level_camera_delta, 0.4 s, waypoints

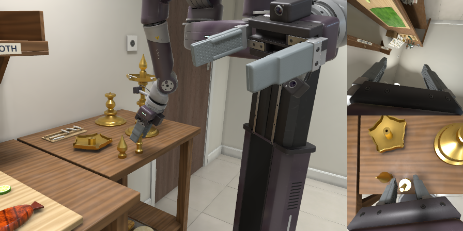R -106 340 904, -41 89 18, 42 2 91, 44. L 60 27 316, -86 31 -41, 47 13 -88, 94. Base. Camera 403, 1 28 96, 100 -5 0

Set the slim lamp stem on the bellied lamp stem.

R500502501501500500500 L501500501500500500500 B500500500
